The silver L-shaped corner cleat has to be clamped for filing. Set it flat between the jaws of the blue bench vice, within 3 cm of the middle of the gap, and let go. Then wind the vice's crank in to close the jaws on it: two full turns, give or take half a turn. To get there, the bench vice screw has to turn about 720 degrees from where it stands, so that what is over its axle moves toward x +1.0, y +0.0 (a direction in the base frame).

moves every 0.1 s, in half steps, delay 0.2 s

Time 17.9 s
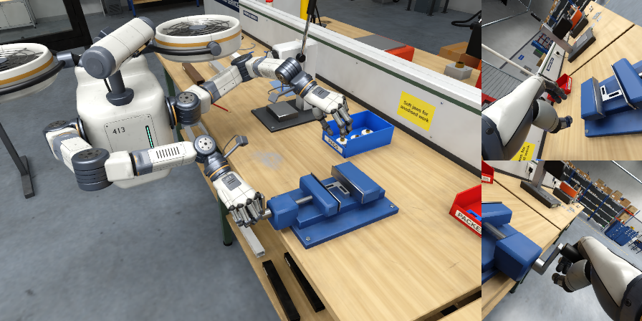C536 R498653401529594482552469420000t516528624i520540612m505543610r489542609l478545602e407610404 L559626457540591487442536573035t515478625i524428625m507428625r490460566l478461560e495607539

Ri500496494m500493489l502498496
Ri500497494m500496491r500500499l502498496
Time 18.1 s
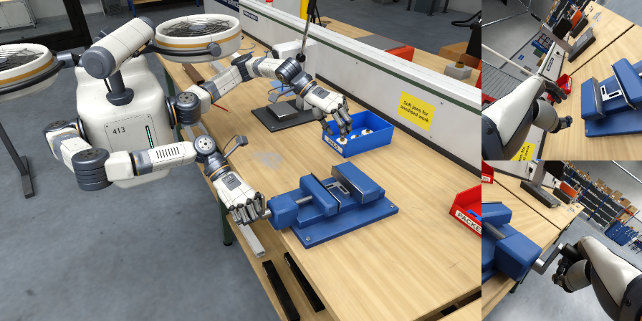C536 R498653401529594482552469420000t516527624i519535608m505535602r490536603l479541599e407610404 L559626457540591487442536573035t515478625i524428625m507428625r490460566l478461560e495607539

R501500496i499497494m500499493
R512498481i499497494m500500494
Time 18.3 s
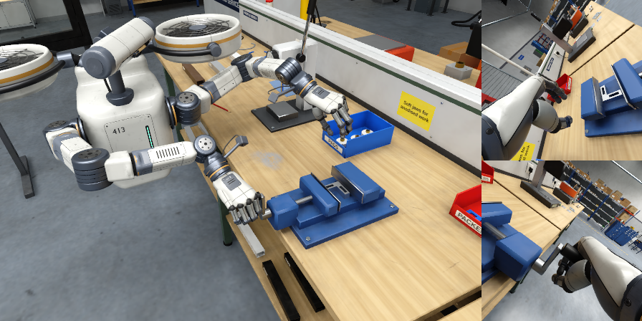C536 R498653401529594482552469420000t516527624i520534605m505531595r490535602l479540596e407610404 L559626457540591487442536573035t515478625i524428625m507428625r490460566l478461560e495607539

R522498461i500497494m500501495
R530514444i500498494m500501495
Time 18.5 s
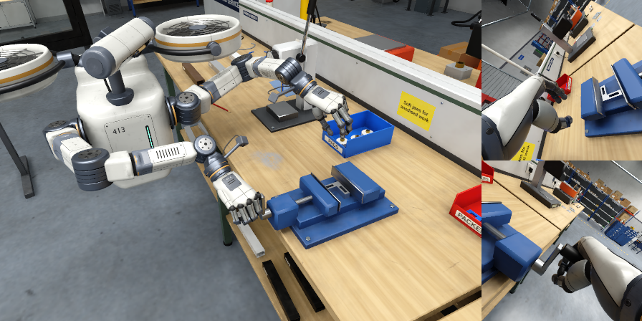C536 R499653400529594482552469420000t516527624i519533602m505530591r490536602l479539595e407610404 L559626457540591487442536573035t515478625i524428625m507428625r490460566l478461560e495607539

R532534430t501505500i500498494m500501495e512540508
R526560435t498507500i500499495m500501495e515560507
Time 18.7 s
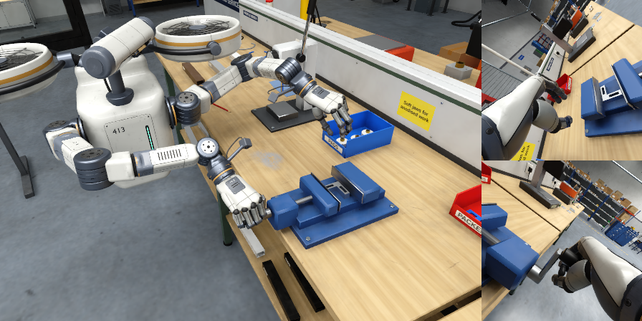C536 R501653396529594482552469420000t516526625i519532599m505531587r490536602l479539595e408611405 L559626457540591487442536573035t515478625i524428625m507428625r490460566l478461560e495607539

R518578449i500499495m500502495e514564510
R509590471t498506499i500499494m500502495e509554511 Le497492503
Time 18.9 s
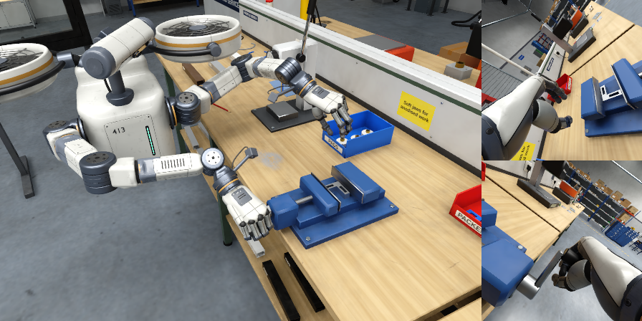C536 R505658388529594482552469420000t516527625i519531596m505532584r490536602l479539595e410614406 L559626457540591487442536573035t515478625i524428625m507428625r490460566l478461560e495607539

R502594488i500498494e505558512
R493594517502500499500i500498493e495566509
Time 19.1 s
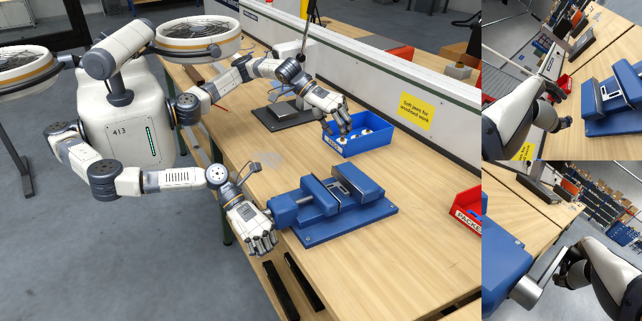C536 R506667384528594482552469420000t515529625i519532595m505533581r490536602l479539595e411621407 L559626457540591487442536573035t515478625i524428625m507428625r490460566l478461560e495608539

R483590541t500505500i500498493e487562502
R475574561i500498493e481560500
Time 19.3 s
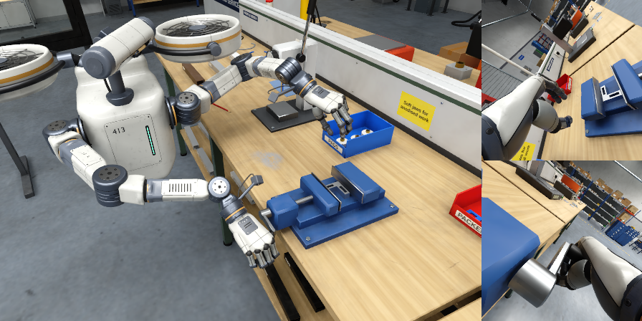C536 R506676384528594482552470420000t514530624i519533593m505534578r490536602l479539595e412627409 L559626457540591487442536573035t515478625i524428625m507428625r490460566l478461560e495607539

R471556575i500498493e481552500
R467532586i500498492e484536499
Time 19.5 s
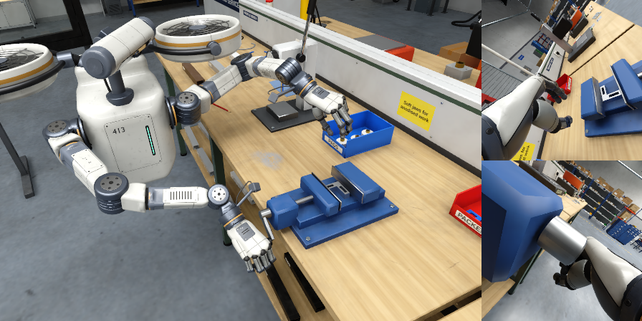C536 R504685388528594483552470420000t514530625i520533591m505534578r490536602l479539595e411633409 L559626457540591487442536573035t515478625i524428625m507428625r490460566l478461560e495607539

R466512590i500498492
R464488589i500498492
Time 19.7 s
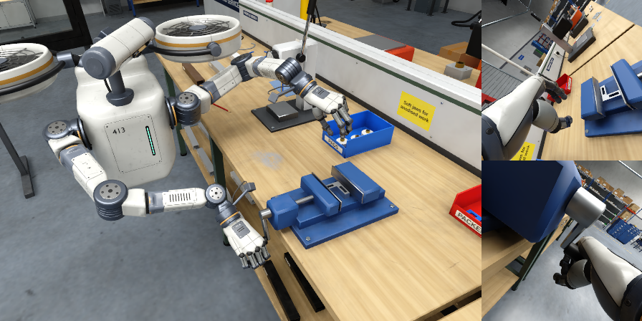C536 R502688394528594483552470420000t513530625i520534590m505534578r490536602l479539595e409639409 L559626457540591487442536573035t515478625i524428625m507428625r490460566l478461560e495607539

R468466584i499497490
R474442571i499496489
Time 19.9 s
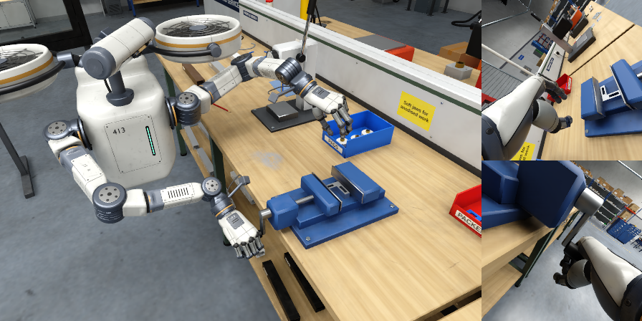C536 R497689405528594483552470420000t513531625i520534586m505534578r490536602l479539595e407641408 L559626457540591487442536573035t515478625i524428625m507428625r490460566l478461560e495607539

R480424559t501503499i499496489
R488412538i499497489
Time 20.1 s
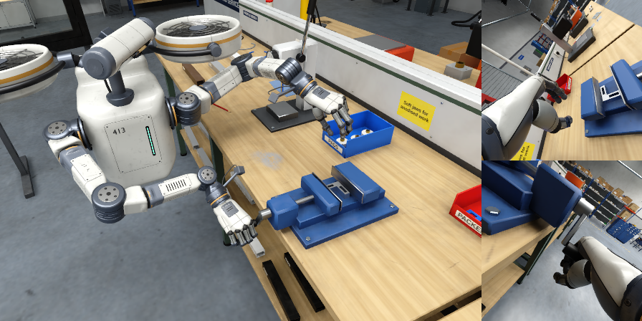C536 R494685413528594483551470420000t513532625i520534582m505534578r490536602l479539595e407640408 L559626457540591487442536573035t515478625i524428625m507428625r490460566l478461560e495607539

R496406520i500497489
R507404492e504430489
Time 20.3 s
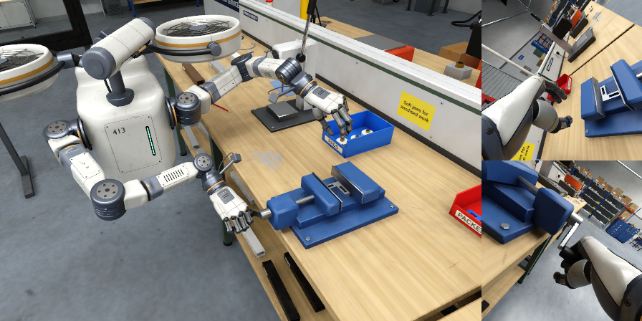C536 R492679416528594483551470419000t514532625i519533579m505534578r490536602l479539595e408637407 L559626457540591487442536573035t515478625i524428625m507428625r490460566l478461560e495607539

R514408467i501498494e502410488
R521424444i501499497m501501499e495424488
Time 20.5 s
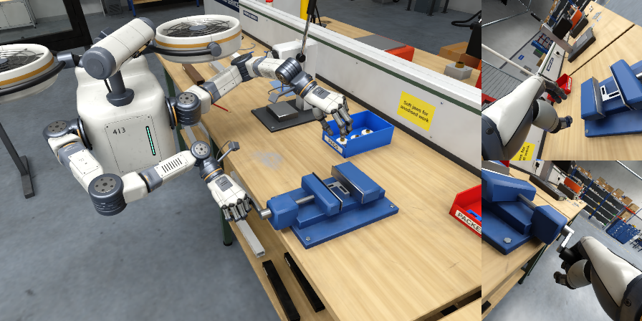C536 R492667418528594483552470420000t514533624i519532576m505534578r490536602l479539595e409632407 L559626457540591487442536573035t515478625i524428625m507428625r490460566l478461560e495607539

R527442427i501500500e488446490
R533464414i500501502e495464496
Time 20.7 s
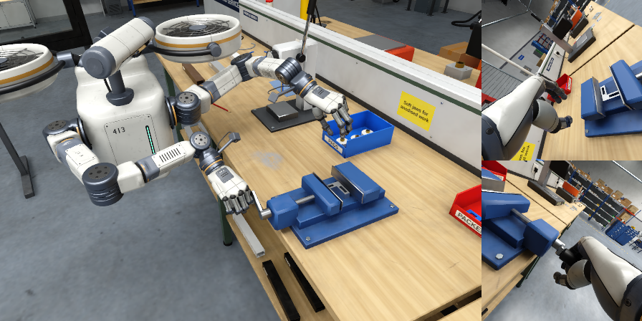C536 R494658415529594483552469420000t514532624i520531575m505533579r490536602l479539595e409623405 L559626457540591487442536573035t515478625i524428625m507428625r490460566l478461560e495607539

R536484411i500502504e498486499
R534508410i499503504e504512501
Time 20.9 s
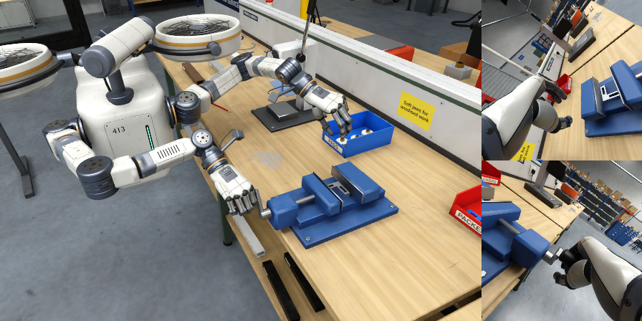C536 R497653407529594483552469420000t514532624i520531577m506534578r490536602l479539595e408617405 L559626457540591487442536573035t515478625i524428625m507428625r490460566l478461560e495606539

R533536414i499502504m499500500 Le499500502
R527562425i499500500m499499500
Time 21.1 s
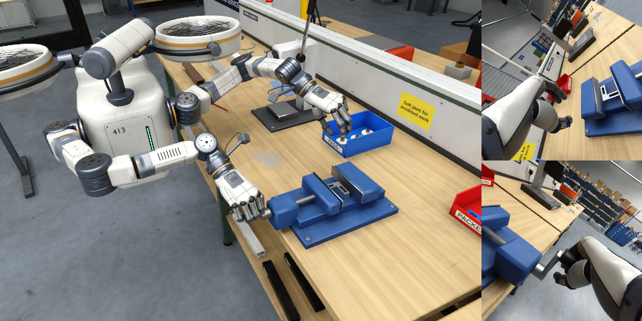C536 R501652398529594482552469420000t514532624i520533579m506534578r490536602l479539595e408615405 L559625457540591487442536573035t515478625i524428625m507428625r490460566l478461560e495607539

R520580441i500498498
R512590462
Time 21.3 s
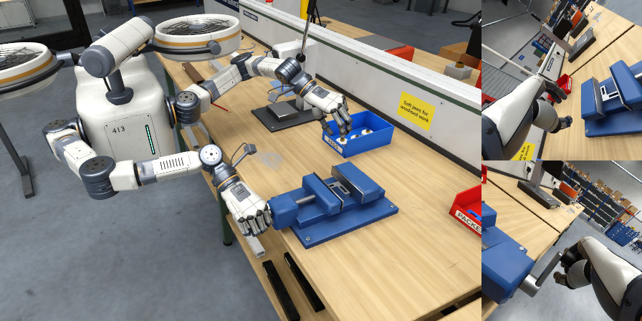C536 R504656390529594483552469420000t514533624i519534581m506534578r490536602l479539595e409618405 L559626457540591487442536573035t515478625i524428625m507428625r490460566l478461560e495606539

R502596480
R493598502
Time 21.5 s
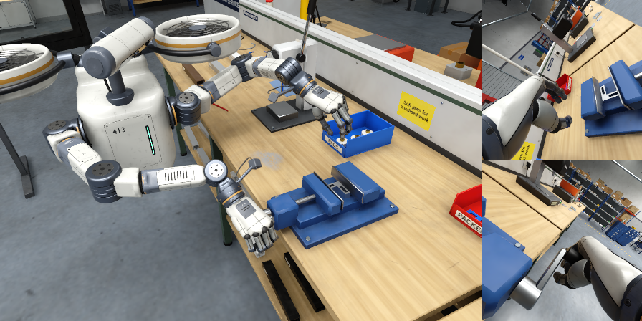C536 R507664385529594482552469420000t514533624i519533580m505534578r490536602l479539595e411622407 L559626457540591487442536573035t515478625i524428625m507428625r490460566l478461560e495607539

R486596531t501504500e494556506
R479584554e484560504
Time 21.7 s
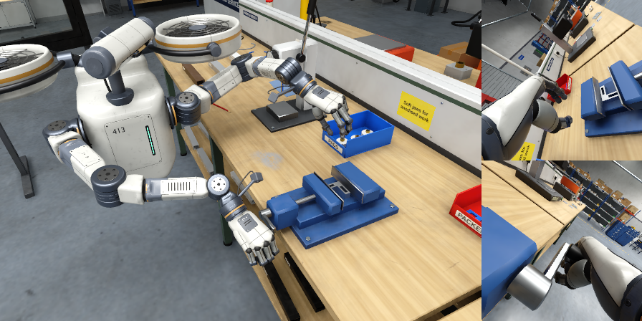C536 R506674383529594482552469420000t514533624i519533580m505534578r490536602l479539595e412627408 L559626457540591487442536573035t515478625i524428625m507428625r490460566l478461560e495607539

R472568571e483552501
R466544582e482540499
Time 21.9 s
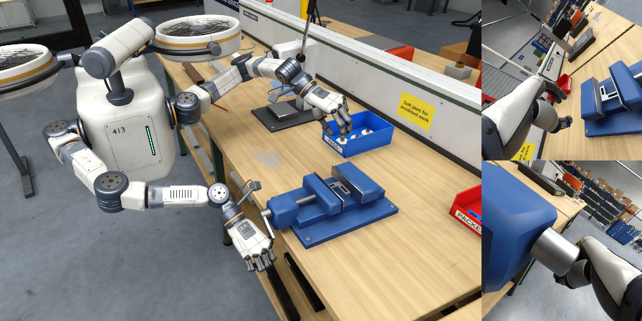C536 R505683387528594483552470420000t515533625i519533580m505534578r490536602l479539595e411632409 L559626457540591487442536573035t515478625i524428625m507428625r490460566l478461560e495607539

R465524587e485532500
R465502586e490518499
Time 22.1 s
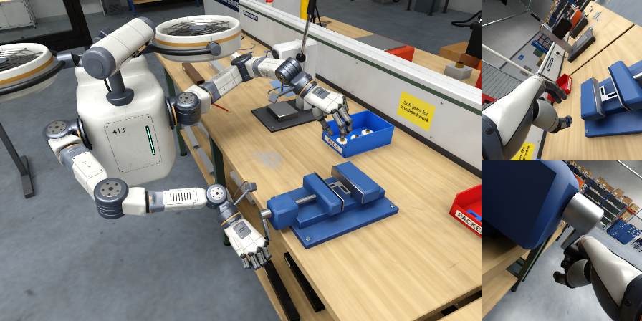C536 R502688395529594483552470420000t515533625i519534580m505534578r490536602l479539595e409637409 L559626457540591487442536573035t515478625i524428625m507428625r490460566l478461560e495607539

R468482576i500498497e496504499
R474468565i501497496
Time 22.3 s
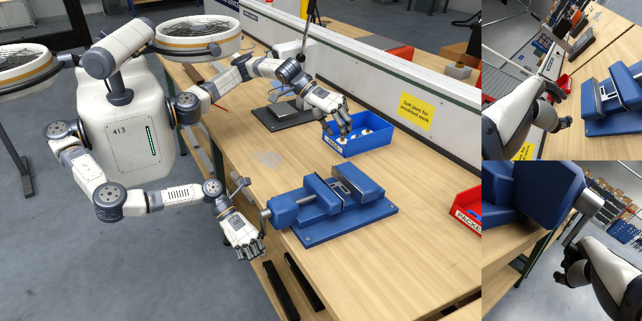C536 R498690403529594483552470420000t515533625i519534580m505534578r490536602l479539595e408640408 L559626457540591487442536573035t515478625i524428625m507428625r490460566l478461560e495607539

R482462551i501495495
R488460540i500494494
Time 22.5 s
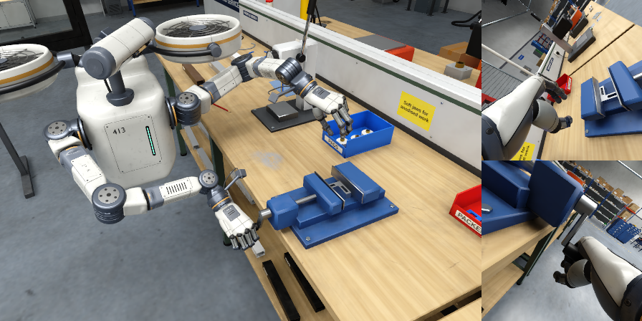C536 R495687410528594483551470420000t515534625i520534580m505534578r490536602l479539595e407641408 L559626457540591487442536573035t515478625i524428625m507428625r490460566l478461560e495607539

R491462531
R492468527i498494494
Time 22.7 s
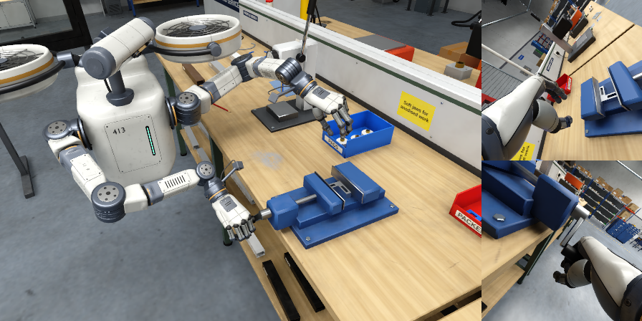C536 R493682414528594483551470419000t515533625i520533579m505534578r490536602l479539595e407639408 L559626457540591487442536573035t515478625i524428625m507428625r490460566l478461560e495607539

R495466524i498495493
R497462522i497495492
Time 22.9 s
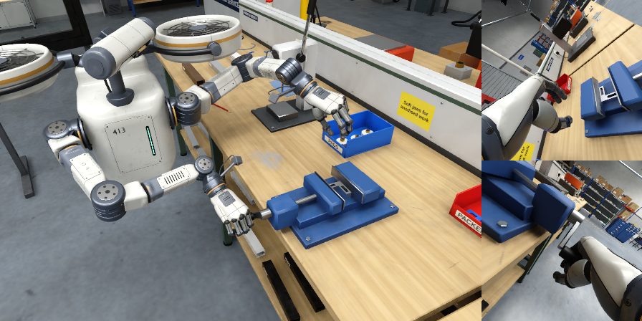C536 R492680415527595483551471419000t515533625i520533580m505534578r490536602l479539595e408638407 L559626456540591487442536573035t515478625i524428625m507428625r490460566l478461560e495607539

R498462520i498495491
R499464516i498496490
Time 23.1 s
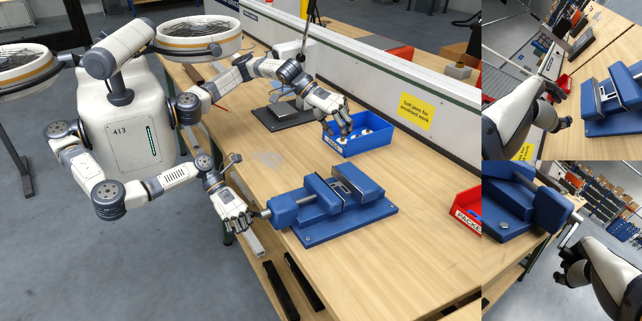C536 R492679416526595484551472419000t515533625i519533580m505534578r490536602l479539595e408637407 L559626456540591487442536573035t515478625i524428625m507428625r490460566l478461560e495607539

Ri500496489
Ri501497489m501500501
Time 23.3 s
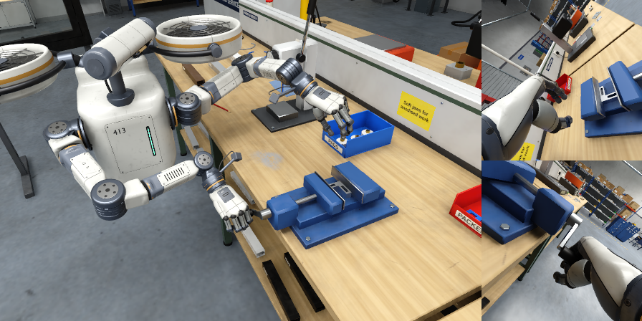C536 R491678416526595484552472419000t514533625i519533580m505534578r490536602l479539595e408636407 L559626456540591487442536573035t515478625i524428625m507428625r490460566l478461560e495607539

Ri502497489m501501501
hold
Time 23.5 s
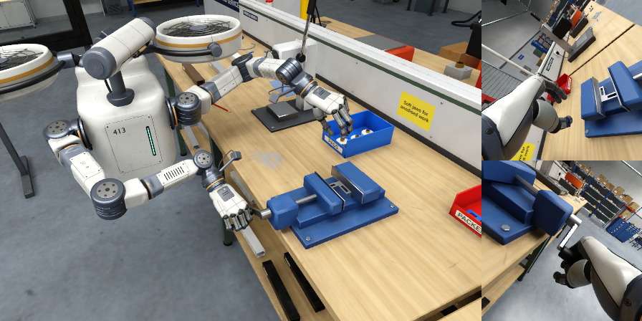C536 R491677417526595484552472419000t514533625i519533579m505534578r490536602l479539595e408636407 L559626457540591487442536573035t515478625i524428625m507428625r490460566l478461560e495607539

R501478511
Rt499500499i500495496m499500503r500503503l500503502
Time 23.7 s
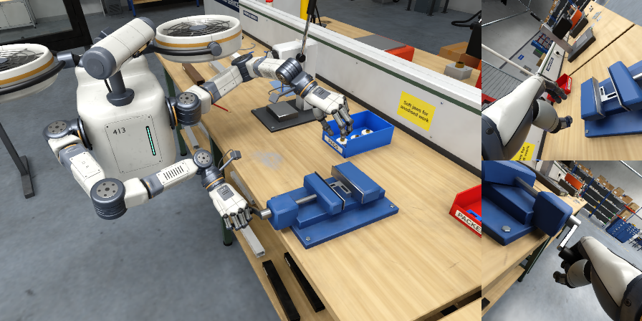C536 R491677417527595484552471419000t515534625i520533578m506534578r490536602l479539595e408636407 L559626457540591487442536573035t515478625i524428625m507428625r490460566l478461560e495607539

Rt501483500i500521541m498526540r497537518l493539515
Rt502473500i502575544m498552546r496550519l493547515
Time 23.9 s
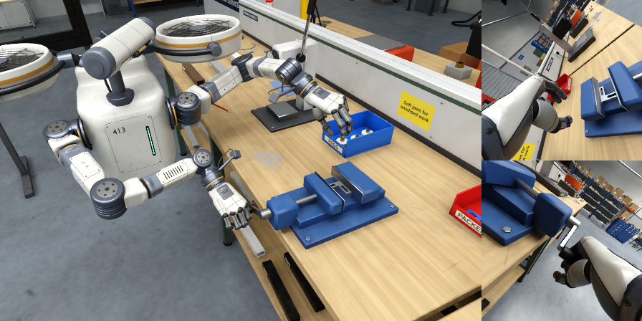C536 R491676417527595483552471419000t515534625i520533577m506535579r490536602l479539595e408636407 L559626457540591487442536573035t515478625i524428625m507428625r490460566l478461560e495607539

Rt500467500i502590530m499559535r498550514l494551504
Rt500469498i500561502m500541510r501533504l499527495
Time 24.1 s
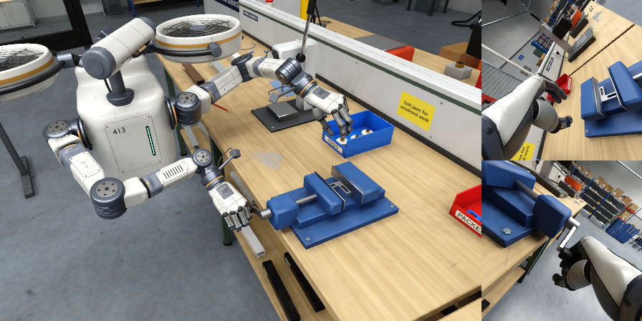C536 R492675418528594483552470420001t515524625i520538603m505544605r487556615l475560608e408635407 L559626457540591487442536573035t515478625i524428625m507428625r490460566l478461560e495607539

Rt500480498i499512498m500521502r501519500l501514494
Rt500490498m500514499r501511498l501507497
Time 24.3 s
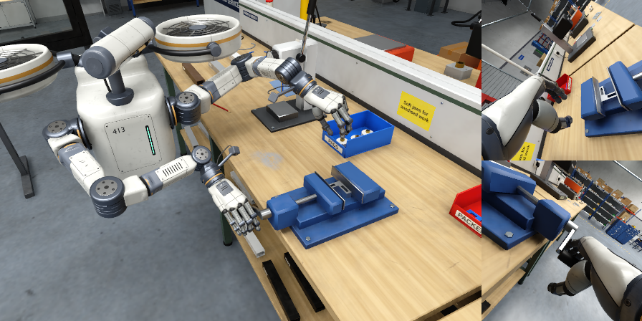C536 R492674418529594483552470420080t516503626i522609622m504587626r486589623l471592608e409635407 L559626457540591487442536573035t515478625i524428625m507428625r490460566l478461560e495607539

Ri500491504r500508499l500506497
Rl499506497
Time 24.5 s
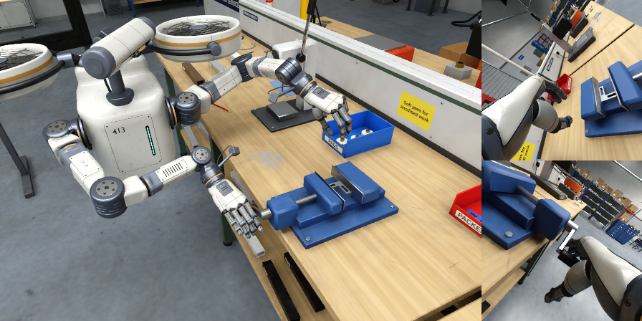C536 R492674418529594483552470420095t516490624i521612621m504599626r487600623l473597606e409635407 L559626457540591487442536573035t515478625i524428625m507428625r490460566l478461560e495607539

Rm500502500r500503500
R495492494l500502499
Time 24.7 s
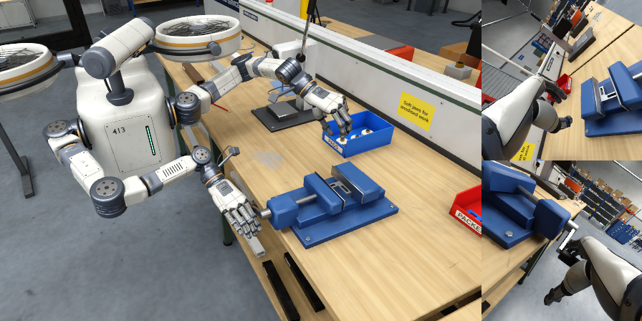C536 R492674418529594483552470420095t515488623i521608623m504605625r487605622l472602604e409635407 L559626457540591487442536573035t515478625i524428625m507428625r490460566l478461560e495607539

R490478484
R488450484e491464483
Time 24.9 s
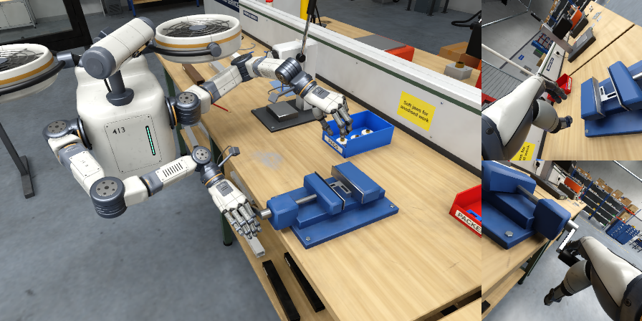C536 R492674418529594483552470420095t515488623i521606624m504606625r487607622l472603603e409635407 L559626457540591487442536573035t515478625i524428625m507428625r490460566l478461560e495607539

R488418492e497422482
R495400490501500502500e500394485
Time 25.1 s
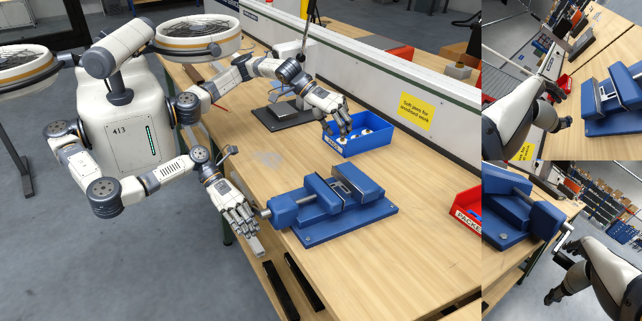C536 R490671416529594483552470420095t515488623i521606624m504606625r487607622l472604602e407634406 L559626457540591487442536573035t515478625i524428625m507428625r490460566l478461560e495607539

R503398478502500507500e497386497
R509412471504500507500e491406501
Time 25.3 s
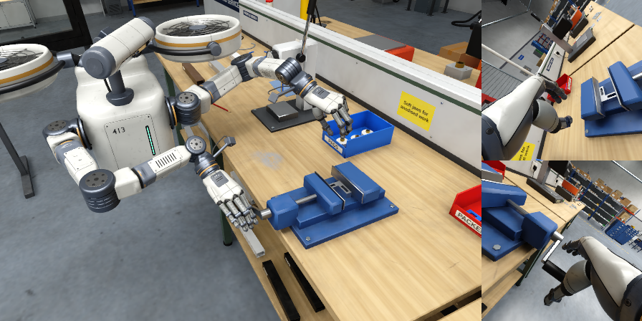C536 R489660416529594483552470420095t515488623i521606624m504606625r487607622l472604602e407626404 L559626457540591487442536573035t515478625i524428625m507428625r490460566l478461560e495607539

R511432472505500506500e490430505
R510452476503500505500e492452506
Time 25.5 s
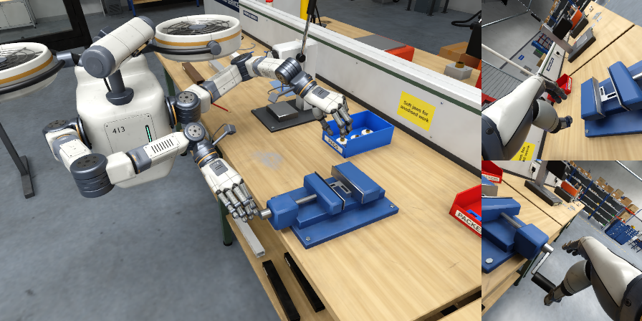C536 R490650413526595484553472420095t515488623i521606624m504606625r487607622l472604602e407614403 L559626457540591487442536573035t515478625i524428625m507428625r490460566l478461560e495606539

R508468481e496472505
R505480489501500502500
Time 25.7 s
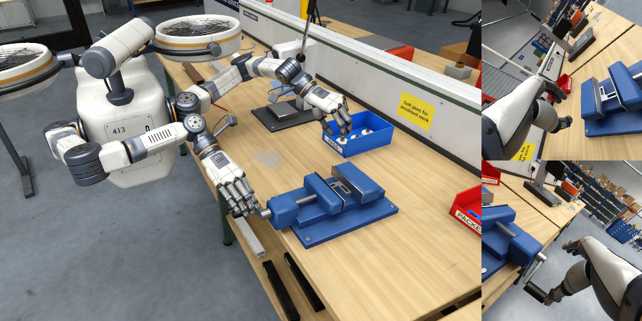C536 R491643410524596486553474419095t515488623i521606624m504606625r487607622l472604602e406606404 L559626457540591487442536573035t515478625i524428625m507428625r490460566l478461560e495607539

R501492496
hold
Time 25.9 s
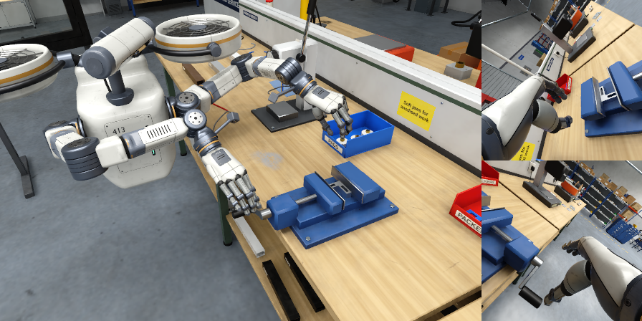C536 R492640408524596486554475419095t515488623i521606624m504606625r487607622l472604602e405603405 L559626457540591487442536573035t515478625i524428625m507428625r490460566l478461560e495607539

hold
hold
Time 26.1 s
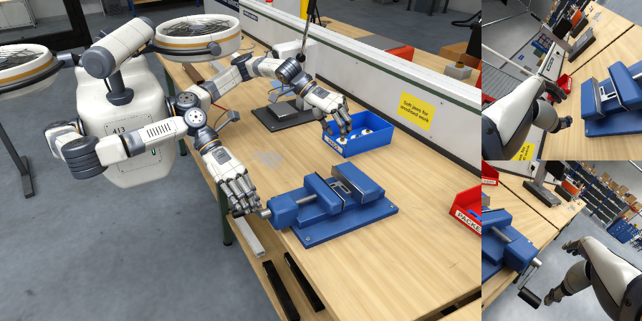C536 R492640408523596486554476419095t515488623i521606624m504606625r487607622l472604602e405602405 L559626457540591487442536573035t515478625i524428625m507428625r490460566l478461560e495607539

hold
hold
